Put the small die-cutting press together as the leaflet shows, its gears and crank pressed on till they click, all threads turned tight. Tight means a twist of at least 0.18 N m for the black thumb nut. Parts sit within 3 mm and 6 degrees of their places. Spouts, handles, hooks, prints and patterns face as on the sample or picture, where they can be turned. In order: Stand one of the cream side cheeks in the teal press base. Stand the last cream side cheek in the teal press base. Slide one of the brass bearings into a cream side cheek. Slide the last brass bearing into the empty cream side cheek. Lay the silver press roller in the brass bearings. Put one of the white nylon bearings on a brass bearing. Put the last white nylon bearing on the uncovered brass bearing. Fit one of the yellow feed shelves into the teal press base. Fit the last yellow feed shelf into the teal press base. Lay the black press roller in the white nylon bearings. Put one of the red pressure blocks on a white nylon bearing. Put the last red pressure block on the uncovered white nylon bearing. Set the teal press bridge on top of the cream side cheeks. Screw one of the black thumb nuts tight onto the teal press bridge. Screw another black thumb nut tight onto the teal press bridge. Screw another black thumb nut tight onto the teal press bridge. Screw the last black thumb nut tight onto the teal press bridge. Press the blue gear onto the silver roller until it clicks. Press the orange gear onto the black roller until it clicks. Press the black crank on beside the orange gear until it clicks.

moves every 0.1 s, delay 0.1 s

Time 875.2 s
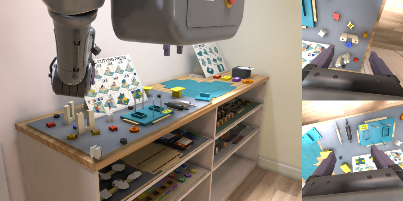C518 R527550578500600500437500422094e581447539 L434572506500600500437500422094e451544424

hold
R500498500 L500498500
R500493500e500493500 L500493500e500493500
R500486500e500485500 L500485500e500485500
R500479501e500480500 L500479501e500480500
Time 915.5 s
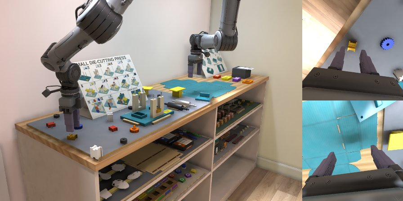C518 R568595668500600500437500422094e589533581 L427611491500600500518500598041e468509437

hold
hold
hold
L500505500
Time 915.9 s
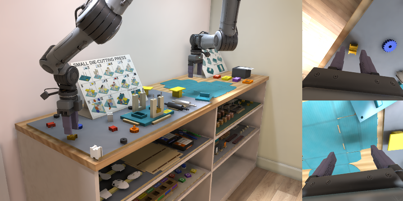C518 R569595668500600500437500422094e589533581 L426612491500600500520500598041e468509438

L500511501
L501514502
L500513501500500500460
L500508500
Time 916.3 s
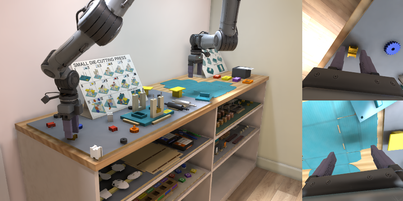C518 R568595668500600500437500422094e589533581 L426616491500600500520500598041e468511440

hold
hold
hold
hold
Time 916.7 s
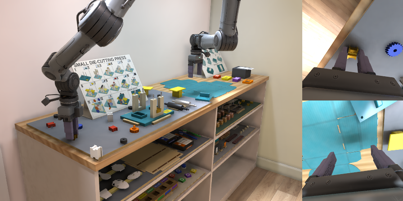C518 R569595668500600500437500422094e589533581 L426618491500600500520500598023e468512440

hold
hold
R499500499500500500460 L501499501
R497501492500500500460 L505496506500496500500
R494502483500500500460 L511492513501492501500
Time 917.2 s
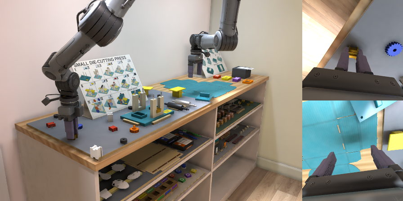C518 R568595668500600500437500422094e589534581 L426618492500600500519500598023e468512440

R489504468 L520487523501485502500e515509498
R485506457500500500468 L527482532502479503500e521513500
R483507451 L531479538503475505500e525515500
R483506450 L531478539504473507500
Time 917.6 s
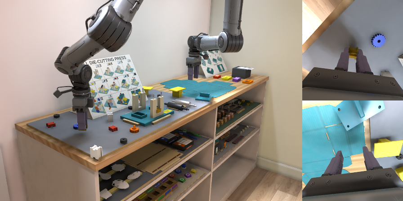C518 R563597653500600500437500422054e591534570 L436611503496600502493498600023e474515440

R483506450 L531478539505472509500
R482506450 L530477539506472511500
R482506449 L530477539507471511500
R482507450 L531477538508471509500
